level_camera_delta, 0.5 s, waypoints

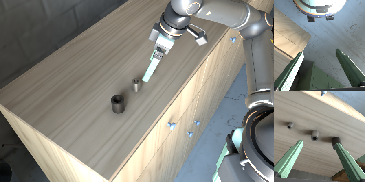R 26 473 532, -33 94 10, -28 0 -96, 80. L 118 342 102, 0 100 0, 18 0 -98, 80. Camera 596, -2 73 68, 100 3 0

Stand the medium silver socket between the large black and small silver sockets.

done
